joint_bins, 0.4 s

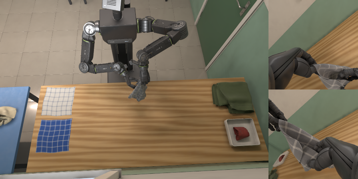R joints 39 21 -65 120 0 -56 134, 469 120 1012, 20 94 -27, 95 -25 -17, 17, tips 13 26 104, 18 56 105, 3 56 105, -10 56 102, -24 58 92. L joints 131 42 -118 117 80 -69 81, 511 142 1127, 0 0 -100, -100 -9 0, 0, tips 12 -40 102, 18 -48 105, 3 -47 104, -10 -44 102, -23 -45 91. Torso joints 740. Base. Camera 1011 50 2217, -38 3 -92, 7 100 0

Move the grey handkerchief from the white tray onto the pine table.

128 128 128 128 128 128 128 32 128 130 128 128 126 128 128 126 129 128 125 128 129 125 128 128 128 128 128 128 128 128 0 128 128 128 128 128 128 128 128 128 128 128 128 128 128 128 128 128 128 128
